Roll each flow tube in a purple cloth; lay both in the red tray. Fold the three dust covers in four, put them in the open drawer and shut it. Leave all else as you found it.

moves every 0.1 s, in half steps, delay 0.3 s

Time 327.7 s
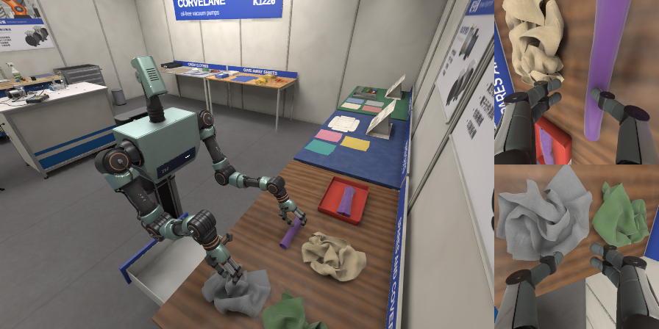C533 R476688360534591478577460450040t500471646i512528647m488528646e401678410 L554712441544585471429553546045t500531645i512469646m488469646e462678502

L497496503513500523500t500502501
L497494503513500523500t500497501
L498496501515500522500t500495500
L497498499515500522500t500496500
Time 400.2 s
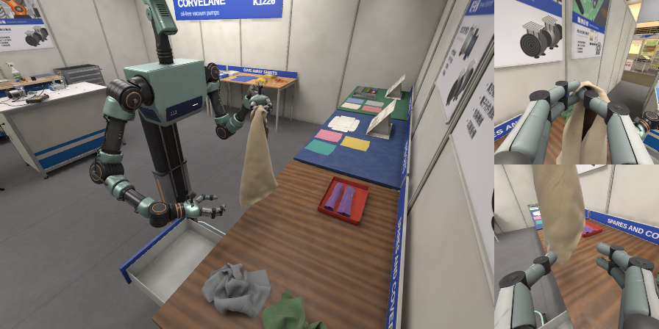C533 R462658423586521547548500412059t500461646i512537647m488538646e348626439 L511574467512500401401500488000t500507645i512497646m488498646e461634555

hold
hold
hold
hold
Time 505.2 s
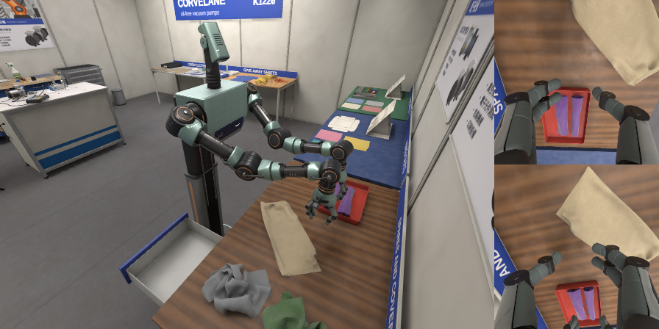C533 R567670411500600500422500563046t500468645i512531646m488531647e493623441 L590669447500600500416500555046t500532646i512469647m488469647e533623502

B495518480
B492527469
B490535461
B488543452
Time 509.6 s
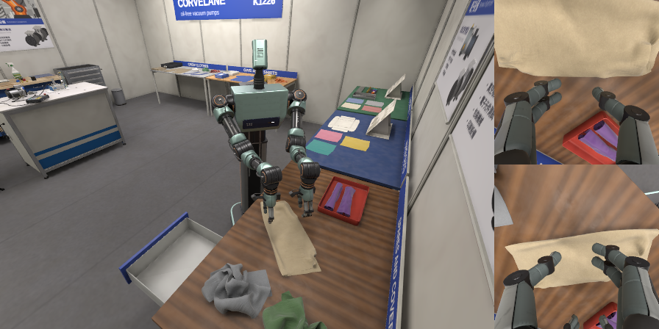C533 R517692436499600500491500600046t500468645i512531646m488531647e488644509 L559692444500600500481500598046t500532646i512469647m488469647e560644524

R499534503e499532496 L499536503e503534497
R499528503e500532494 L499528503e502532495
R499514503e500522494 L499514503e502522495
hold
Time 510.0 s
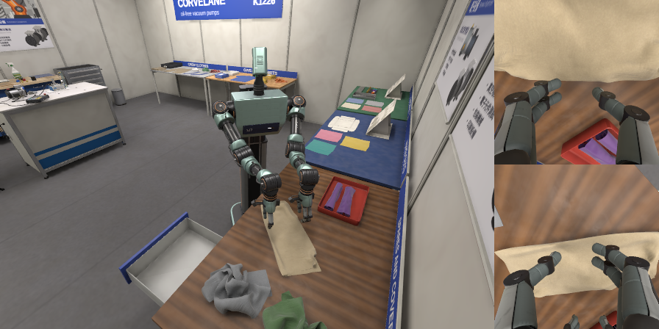C533 R517701436499600500491500600046t500468645i512531646m488531647e488653509 L560701444500600500481500598046t500532646i512469647m488469647e560653524

hold
hold
hold
hold
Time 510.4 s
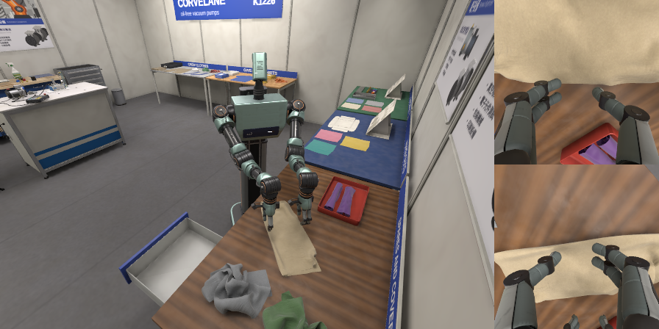C533 R517704436499600500491500600046t500468645i512531646m488531647e488658509 L559704444500600500481500598046t500532646i512469647m488469647e560658523

R506520504 L501520502
R511538506499498498500 L498538501500502500500
R514546508 L496546501
R513542506 L496544500
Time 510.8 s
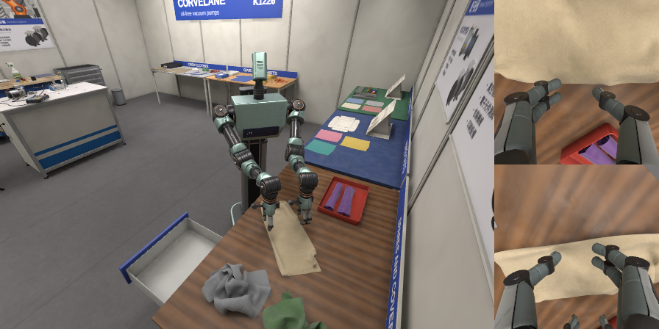C533 R517705436499600500491500600046t500468645i512531646m488531647e488658509 L559705444500600500481500598046t500532646i512469647m488469647e560658523

R512542508501498497500 L496546501
R509540507 L496542501498502501500
R504530505499500498500 L498528501
R501516504 L499514503
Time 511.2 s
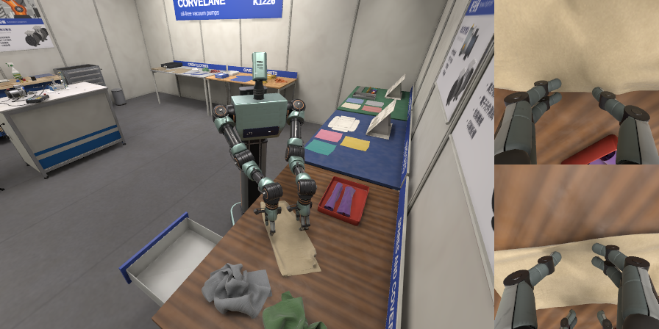C533 R521715437500600500490500600046t500468645i512531646m488531647e488659510 L559715444500600500482500598046t500532646i512469647m488469647e560659524

R500508504 L499508503
R499506503 L499508503
R499508503 L501508502
R499508503 L501508504
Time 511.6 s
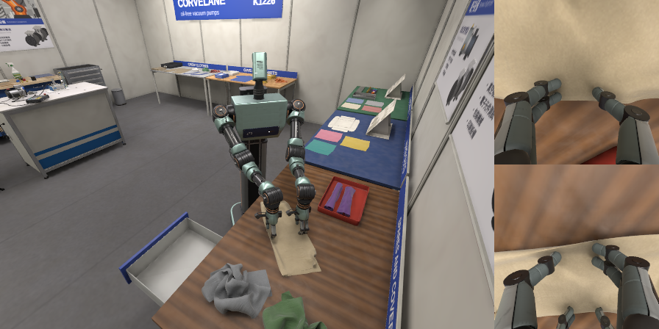C533 R522721437502600500490500599046t500468645i512531646m488531647e488659510 L558721443500600500482500598046t500532646i512469647m488469647e561659524

hold
Lt500499500m500499500
hold
hold
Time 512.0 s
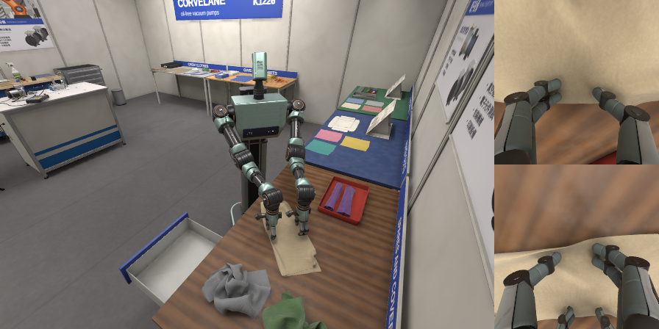C533 R522723437502600500490500599046t500468645i512531646m488531647e488659510 L558723443500600500482500598046t500533646i512469647m488470646e561659523

Rt500505500i500496500m500495500 Lt500495500i500505500m500504500
hold
Rt500505500i500495500m500495500 Lt500495500i500505500m500504500
Rt500505500i500496500m500495500 Lt500495500i500505500m500504500
Rt500505500i500496500m500495500 Lt500494500i500505500m500504500
Rt500505500i500496500m500495500 Li500505500m500504500
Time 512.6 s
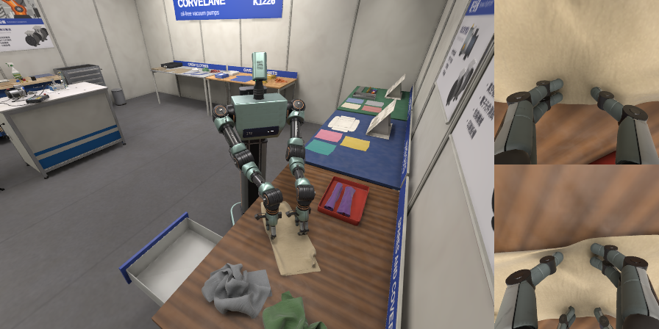C533 R522723437502600500490500599039t500472645i512528646m488527647e488659510 L558723443500600500482500598040t500529646i512473647m488472646e561659523

R499502503t500505500i500496500m500495500 L500504504t500494500i500505500m500504501
Rt500505500i500496500m500495500 Lt500494500i500505500m500504501
R499502503503500501500t500505500i500496500m500495500 Lt500494500i500505500m500505500
Rt500505500i500496500m500495500 Lt500494500i500506500m500506500
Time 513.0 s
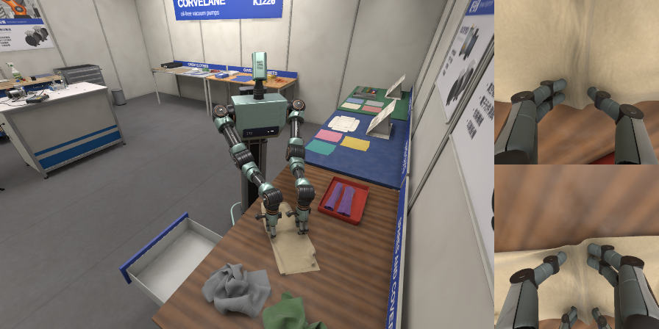C533 R522723437502600500490500599029t500477645i512524646m488522647e488659510 L558723443500600500482500598031t500525646i512478647m488476646e561658523

Rt500505500i500496500m500495500 Lt500494500i500506500m500506500
Rt500505500i500496500m500494500 Lt500494500i500506500m500505500
Rt500505500i500496500m500494500 Lt500494500i500506500m500505500
Rt500505500i500496500m500494499 Lt500494500i500506500m500505500
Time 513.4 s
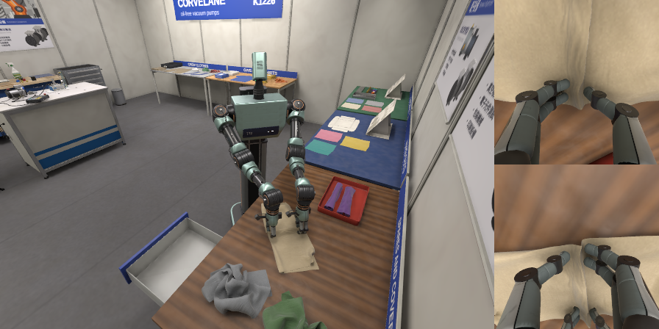C533 R522723437501600501490499599019t500482645i512519646m488517647e488657509 L558722443500600499482501598019t500518646i512483647m488481647e561659523

Rt500505500i500496500m500494499 L500506504499500498500t500494500i500506500m500505500
Rt500505500i500496501m500494500 Lt500494500i500506500m500506500
R500502504502500499500t500505500i500496500 Lt500498499i500507499m500506499
Rt500500499i500495500m500494500 Li500508499m500507499
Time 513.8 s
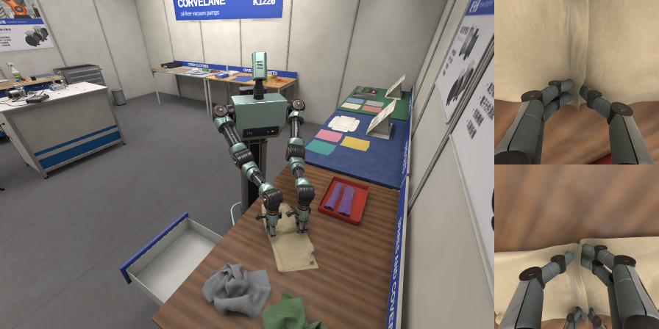C533 R522723437501600501490499599009t500487646i512515646m488512647e488658509 L558722443500600499482501598008t500512646i512488647m488486647e561659523

Rt500500499i500494500m500493499 Li500503499m500508499
Ri500494500m500492499 Lm500508499
Ri500494500m500497499 Lt500493497i500507497m500506497
Ri500493499 L500508506t500483492i500515493m500513493
Rt500501500i500493499 Lt500475486i500521489m500520489
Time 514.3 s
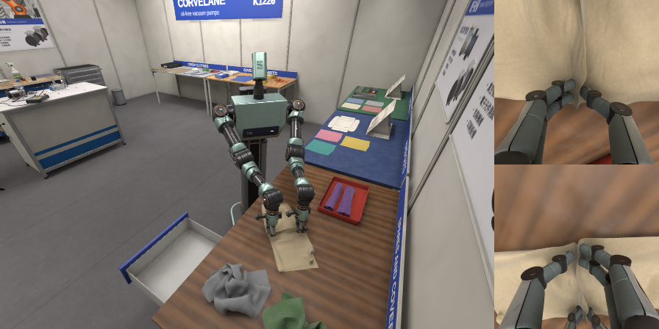C533 R522722437502600501490499599005t500487646i512510647m488508648e488657509 L558722443501600498482502598006t500513646i512491648m488489648e561659524

Rt500506497i500494497m500493497 Lt500474485i500523488m500523489
Rt500516493i500487494m500486494 Li500522489m500522489
Rt500525487i500481489m500479489
R497504503t500527485i500479488m500477488
Rm500478488
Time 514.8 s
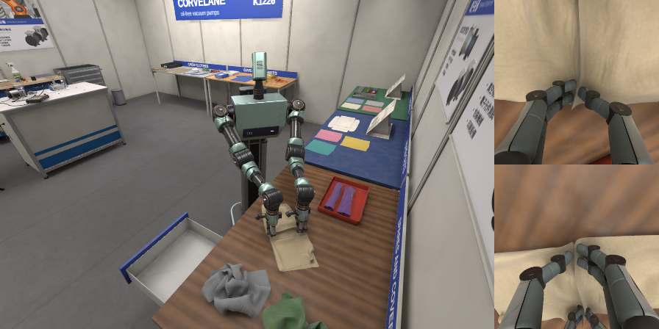C533 R522722437502600501490499599002t500487646i512506647m488506647e488657509 L558722443501600498482502598001t500509644i512493647m488490647e561659523

Ri500480489
R497500503 L501502508
R497486503e499478496 L501488508e504482499
R499468503e499458496 L502470506e503460497
R500452504t500525486e500450496 L501454504e503450497
R498442507e501454497 L500444506e503452497
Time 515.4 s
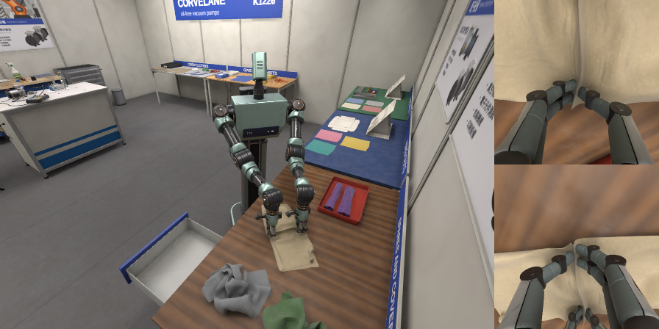C533 R522722437502600501490499599000t500488645i512506647m488506647e488658509 L558722443501600498482502598000t500509644i512493647m488490647e561659524

R498446505e500452496 L500446506e503452497
R497456503e500450494 L500454504e502452495
R498462501e499448492 L501462502e504450494
R498478501e497456493 L501478502e506458493
